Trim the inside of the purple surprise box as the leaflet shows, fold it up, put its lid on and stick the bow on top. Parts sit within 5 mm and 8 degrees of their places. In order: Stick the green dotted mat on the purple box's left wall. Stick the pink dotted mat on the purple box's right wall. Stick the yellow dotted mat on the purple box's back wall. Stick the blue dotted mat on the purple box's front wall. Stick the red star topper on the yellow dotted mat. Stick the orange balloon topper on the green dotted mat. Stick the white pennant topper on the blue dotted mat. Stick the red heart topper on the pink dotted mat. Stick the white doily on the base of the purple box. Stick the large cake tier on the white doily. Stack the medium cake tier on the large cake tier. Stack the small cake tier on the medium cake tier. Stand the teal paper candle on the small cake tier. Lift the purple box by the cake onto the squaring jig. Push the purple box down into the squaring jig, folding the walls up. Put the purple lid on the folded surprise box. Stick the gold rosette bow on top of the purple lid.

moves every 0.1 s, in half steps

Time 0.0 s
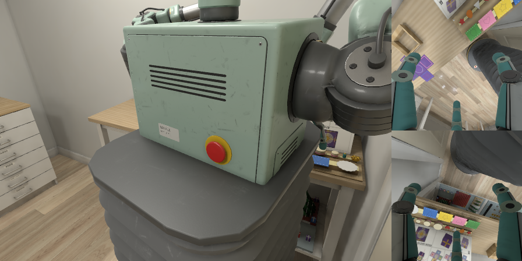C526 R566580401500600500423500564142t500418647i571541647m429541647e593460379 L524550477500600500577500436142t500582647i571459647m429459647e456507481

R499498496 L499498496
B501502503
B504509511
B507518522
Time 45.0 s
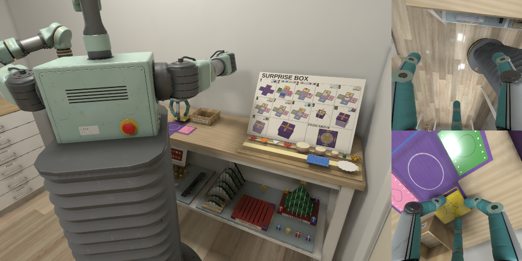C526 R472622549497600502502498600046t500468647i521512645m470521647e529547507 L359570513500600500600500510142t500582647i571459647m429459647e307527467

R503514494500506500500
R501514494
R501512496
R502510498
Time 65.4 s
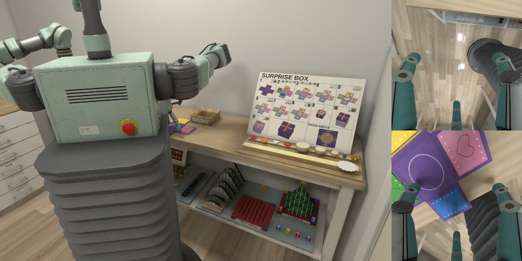C526 R459621509503600497498497400142t500420647i569540647m431540647e523539510 L359570513500600500600500510142t500582647i571459647m429459647e307527467

R515490494502504500500t500511499
R525486491500506500500t500507499i491495499m508495499
R537484489500510500500t500506500i491495499m509495499
R551482485500512500500t500505501i490494500m509495500
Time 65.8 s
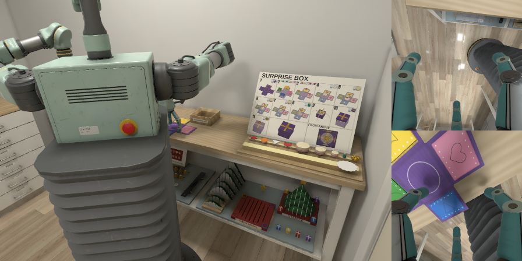C526 R462619508503600497494498400114t500434646i556532647m444532647e527537508 L359570513500600500600500510142t500582647i571459647m429459647e307527467

R562484482502516500500t500506500i490494500m510494500
R570486481502518500500t500507500i489494500m510494500
R576492480502520500500t500507500i490494500m510494500
R578496478500520500500t500508500i490494497m510494498
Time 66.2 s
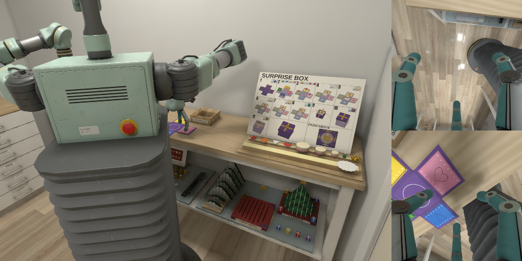C526 R475617505502600498483499401090t500442647i543525646m456526647e540535501 L359570513500600500600500510142t500582647i571459647m429459647e307527467

R580498478500520500500t500508500i490494493m510494494
R580498478500520500500t500509500i489494489m510494490
R578498478502520500500t500508500i489494489m511494488
R578498478502520500500t500512494i491495493m510494492
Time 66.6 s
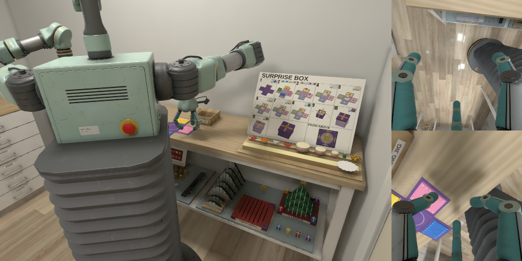C526 R490617501502600498470499405061t500453647i529517636m470517637e554536489 L359570513500600500600500510142t500582647i571459647m429459647e307528467

R578498478500520500500t500512490i497498497m504498496
R578498478500520500500t500512488i497498499m503498499
R578498476500520500500t500511491m502499499
R578498476502520500500t500506499i497498499m503498499
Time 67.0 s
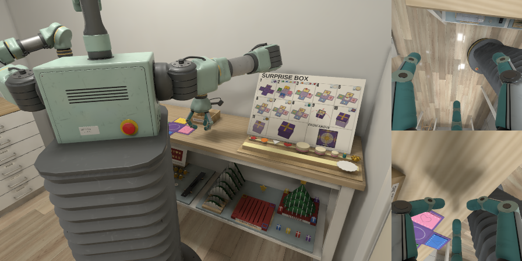C526 R502617497501600499460499409044t500467635i525514633m475514633e567538473 L359570513500600500600500510142t500582647i571459647m429459647e308528467

R578498478502522500500t500497504i496498498m504498498
R578498478500520500500t500496501i499500500m501500500
R578498478500520500500t500501497i501501501
R578498478500520500500t500504496
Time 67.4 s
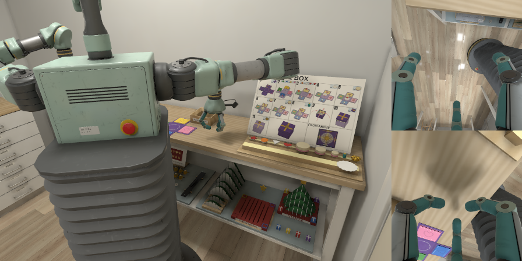C526 R519617493500600499446499416040t500468635i522513632m478513632e575541455 L359570513500600500600500510142t500582647i571459647m429459647e308528467

R578498478502520498500t500504498
R578498478502520498500t500503499i500499500
R578498478500520500500i501500500
R578498478500522500500i501500500
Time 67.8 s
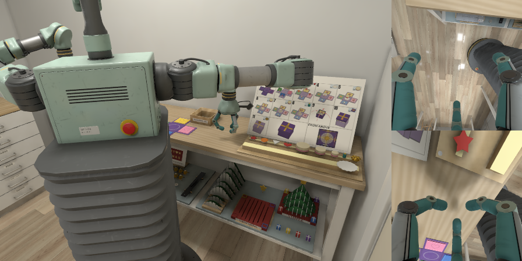C526 R534617489500600500436500424038t500472633i523513633m477514632e580545437 L359570513500600500600500510142t500582647i571459647m429459647e308528468

R578498478500522500500i500501500e504522425
R576498478502520500500i499500500
R572498479502518500500
R568502479500518500500
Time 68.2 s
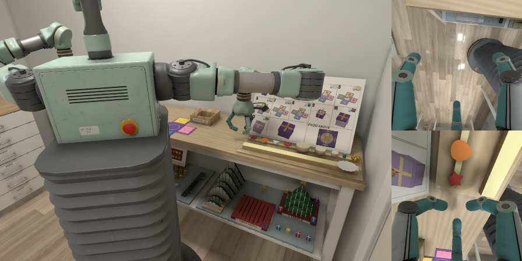C526 R548617485500600500426500433038t500473633i523514633m477514632e580549422 L359570513500600500600500510142t500582647i571459647m429459647e308527468

R558506482500516498500
R547508486500512498500
R533508490500508500500i501500500
R521506493500506500500e499508490
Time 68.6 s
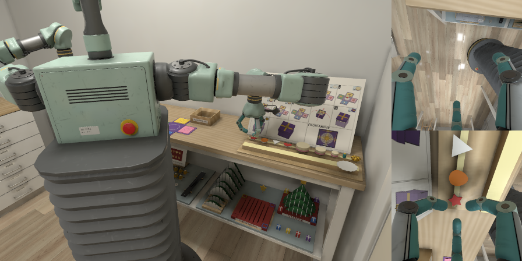C526 R558619482500600500420500439037t500473633i523513633m477514632e579550416 L359570513500600500600500510142t500582647i571459647m429459647e308528468

R511502494e499508494
hold
hold
hold
hold
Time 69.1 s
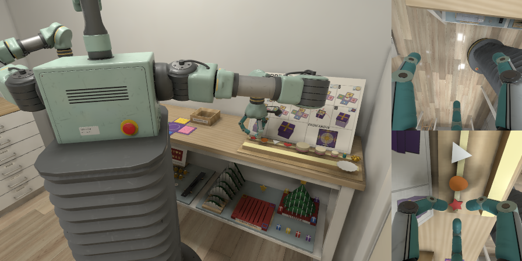C526 R560619482500600500420500441038t500473633i524513633m477514632e579551414 L359570513500600500600500510142t500582647i571459647m429459647e308528468

hold
R496498499
hold
R496496499
hold
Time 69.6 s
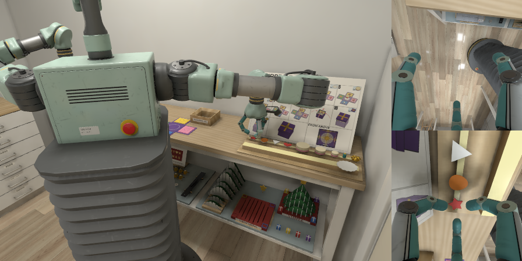C526 R559619482500600500420500441038t500473633i524513633m477514632e579551415 L359570513500600500600500510142t500582647i571459647m429459647e308528468

hold
hold
R500502498
R500506498
R500512498
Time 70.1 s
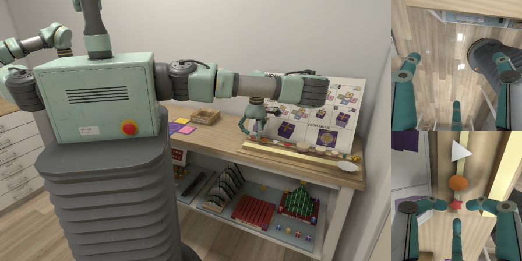C526 R559620482500600500420500441038t500473633i524513633m477514632e579551415 L359570513500600500600500510142t500582647i571459647m429459647e308528468

R500516498
R498520498
R500518498
R500514498
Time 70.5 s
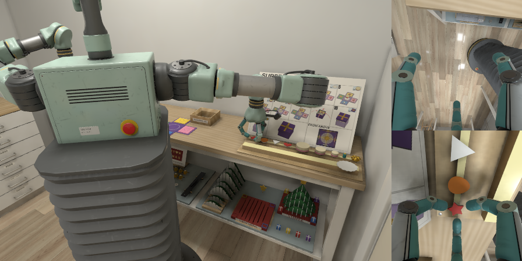C526 R559624482500600500420500441038t500473633i524513633m477514632e579551416 L359570513500600500600500510142t500582647i571459647m429459647e308528468

R500508498
R498504498
hold
hold
Rt500504500i496498500m503498500
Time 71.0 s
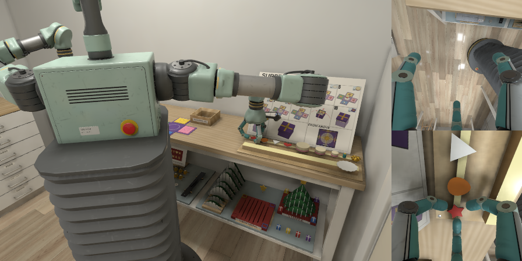C526 R559626482500600500420500441038t500473633i524513633m477514632e579551416 L359570513500600500600500510142t500582647i571459647m429459647e308528468

Rt500505500m504497500
Rt500505500i495497500m501499500
Rt500503500i495497500m499500500
Rt500503500i495497500
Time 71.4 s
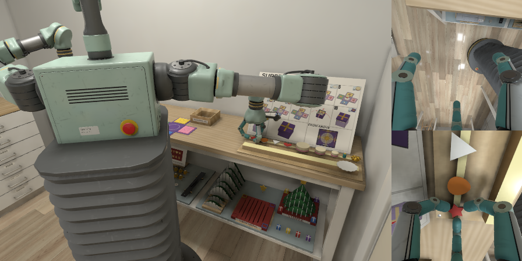C526 R559626482500600500420500441030t500478633i519511633m478513633e579551416 L359570513500600500600500510142t500582647i571459647m429459647e308528468

Rt500499499i498499498m503498498
Rt500499499i498499498m504497498
hold
Rt500501499m505497498
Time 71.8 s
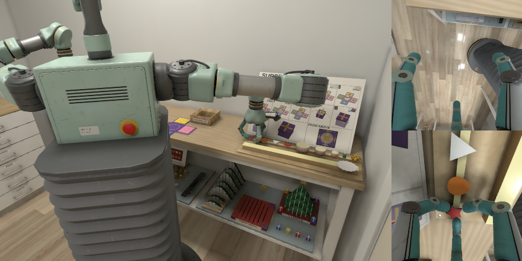C526 R559626482500600500420500441029t500478632i517510632m478513633e579551416 L359570513500600500600500510142t500582647i571459647m429459647e308528468

Ri499499499
Rt500501500
hold
R502496498t500501500i499499500
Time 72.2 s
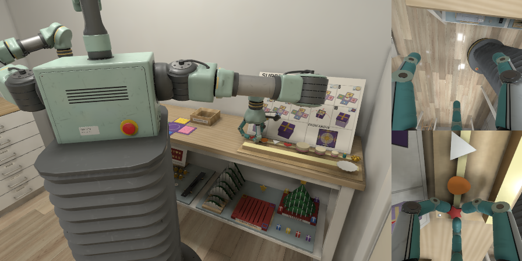C526 R559626482500600500420500441027t500479632i516509631m479512633e579551416 L359570513500600500600500510142t500582647i571459647m429459647e308528468

R500486498m505497498
R494476501
R475470507500502500500t500501500i498499500
R450470521
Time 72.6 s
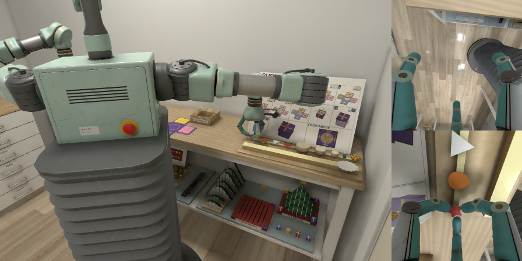C526 R557622483500600500419500441025t500479632i516509632m482511632e580550417 L359570512500600500600500510142t500582647i571459647m429459647e308528468

R422478534
R401488543
R389494549m502499499
R387496547
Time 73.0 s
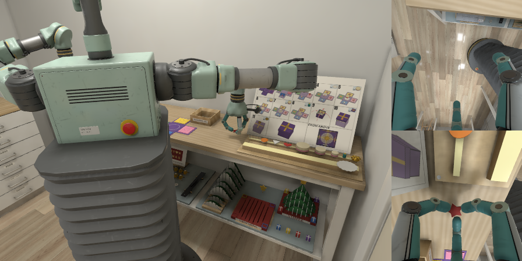C526 R539620492500600500419500441025t500479632i516509632m482511632e580546434 L359570513500600500600500510142t500582647i571459647m429459647e308528468

R387496547e474470639
R387498547e460466642 Le500498500
R385498549
R388496551
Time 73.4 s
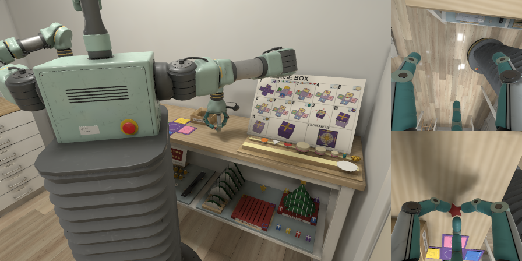C526 R517620501500600500419500441025t500479632i516509632m482511632e573540460 L359571513500600500600500510142t500582647i571459647m429459647e308527467

R385496549m501498500
R385496549
R387498549
R387496549i499499499m502499499
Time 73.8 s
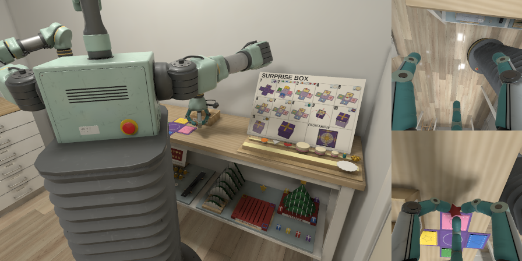C526 R496620511501600500419500441024t500479632i515509632m481510633e559536484 L359570513500600500600500510142t500582647i571459647m429459647e308527467

R387496549502502502500
R387496549
R392498554
R406498565500500500500
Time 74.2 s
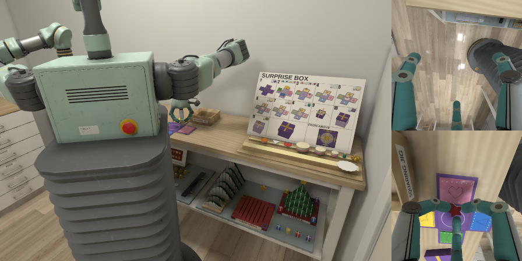C526 R476620522500600500418500442024t500479632i515509632m481511633e540535501 L359570513500600500600500510142t500582647i571459647m429459647e307527467

R446500584
R491502600
R523512598
R529520585e481522511
